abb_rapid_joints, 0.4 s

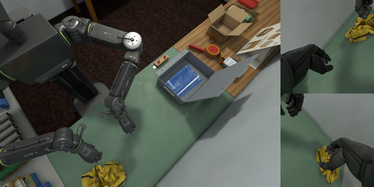R joints 92 37 -101 103 54 -63 69, 570 -91 213, 0 0 -100, 99 17 0, 34, tips 13 16 104, 17 62 105, 3 63 105, -11 63 102, -23 65 92. L joints 89 37 -99 100 53 -61 65, 583 96 204, 0 0 -100, -98 18 0, 12, tips 13 -27 104, 17 -51 106, 3 -52 105, -11 -52 103, -23 -53 91. Torso joints 781. Base. Camera 695 102 951, -27 23 -94, 66 75 -1
T_ROB_R: MoveAbsJ [91.8,36.5,-101.3,103.5,54.0,-62.5,69.0], vmax, fine, tool0;
T_ROB_R: g_MoveTo 34.3;
T_ROB_R: Set_thumb [12.8,15.7,104.2];
T_ROB_R: Set_index [17.4,62.4,104.9];
T_ROB_R: Set_middle [3.1,62.8,105.0];
T_ROB_R: Set_ring [-10.8,62.9,102.0];
T_ROB_R: Set_little [-23.1,64.9,92.2];
T_ROB_L: MoveAbsJ [88.5,37.0,-98.8,100.4,53.2,-60.9,65.0], vmax, fine, tool0;
T_ROB_L: g_MoveTo 11.8;
T_ROB_L: Set_thumb [12.8,-27.1,104.2];
T_ROB_L: Set_index [17.4,-51.3,105.6];
T_ROB_L: Set_middle [3.5,-51.6,105.3];
T_ROB_L: Set_ring [-10.7,-51.9,102.5];
T_ROB_L: Set_little [-22.9,-53.4,91.4];
Set_torso [781.3];
Set_base [0.0,0.0,0.0];

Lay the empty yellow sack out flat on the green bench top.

T_ROB_R: MoveAbsJ [91.8,36.4,-101.3,103.5,54.0,-62.7,69.1], vmax, fine, tool0;
T_ROB_R: g_MoveTo 34.5;
T_ROB_R: Set_thumb [12.6,15.2,104.2];
T_ROB_R: Set_index [17.3,61.7,105.1];
T_ROB_R: Set_middle [3.2,62.4,105.0];
T_ROB_R: Set_ring [-10.7,62.2,102.0];
T_ROB_R: Set_little [-23.1,65.0,92.2];
T_ROB_L: MoveAbsJ [88.5,37.1,-98.8,100.5,53.2,-60.8,64.9], vmax, fine, tool0;
T_ROB_L: g_MoveTo 11.6;
T_ROB_L: Set_thumb [12.8,-27.7,104.1];
T_ROB_L: Set_index [17.4,-50.9,105.1];
T_ROB_L: Set_middle [3.5,-50.8,105.2];
T_ROB_L: Set_ring [-10.7,-51.8,102.5];
T_ROB_L: Set_little [-23.0,-53.3,91.4];
Set_base [2.7,-79.5,-0.2];
